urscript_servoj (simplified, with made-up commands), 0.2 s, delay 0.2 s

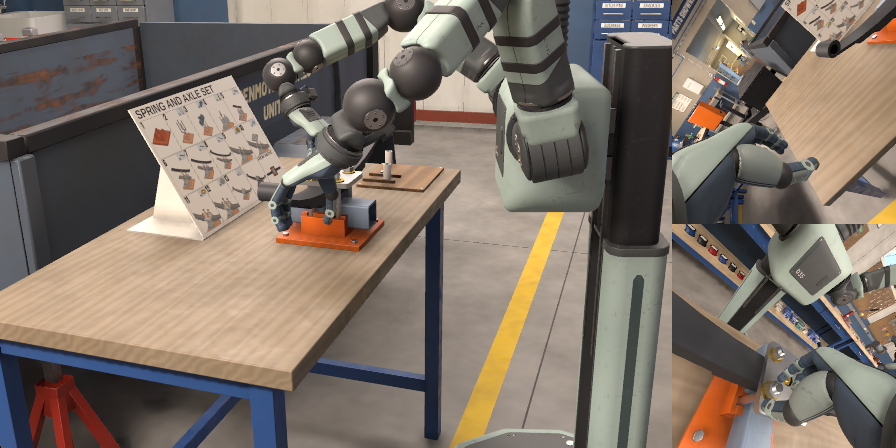R joints 130 17 25 78 0 -84 -128, 477 -139 942, -3 2 -100, -77 64 3, 16, tips 13 19 104, 13 59 105, 6 36 62, -8 34 55. L joints 168 10 -44 117 -36 -22 -37, 433 380 998, 0 -1 -100, -97 25 0, 40, tips 37 -22 103, 17 -75 105, 6 -75 107, -11 -74 102. Torso joints 634. Base. Camera 278 1467 1388, 10 -94 -34, -99 -10 -3
right: servoj([2.2773, 0.2928, 0.4441, 1.3653, -0.0002, -1.4602, -2.2294])
right: rq_move(204)
right: set_thumb([0.013, 0.019, 0.104])
right: set_index([0.013, 0.059, 0.105])
right: set_middle([0.006, 0.036, 0.062])
right: set_ring([-0.008, 0.034, 0.055])
left: servoj([2.9269, 0.1706, -0.7722, 2.0334, -0.6316, -0.3840, -0.6544])
left: rq_move(128)
left: set_thumb([0.037, -0.022, 0.103])
left: set_index([0.017, -0.075, 0.105])
left: set_middle([0.006, -0.075, 0.107])
left: set_ring([-0.011, -0.074, 0.102])
set_torso([0.634])
set_base([0.000, 0.000, 0.0000])

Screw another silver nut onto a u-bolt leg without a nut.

right: servoj([2.2813, 0.3462, 0.4737, 1.4058, 0.0338, -1.3938, -2.1581])
right: rq_move(228)
right: set_thumb([0.013, 0.024, 0.104])
right: set_index([0.013, 0.054, 0.105])
right: set_middle([0.006, 0.037, 0.062])
left: servoj([2.9261, 0.1720, -0.7724, 2.0323, -0.6318, -0.3842, -0.6548])
left: rq_move(129)
left: set_index([0.016, -0.074, 0.105])
left: set_middle([0.006, -0.074, 0.107])
left: set_ring([-0.011, -0.075, 0.103])
set_base([0.000, 0.000, -0.0004])
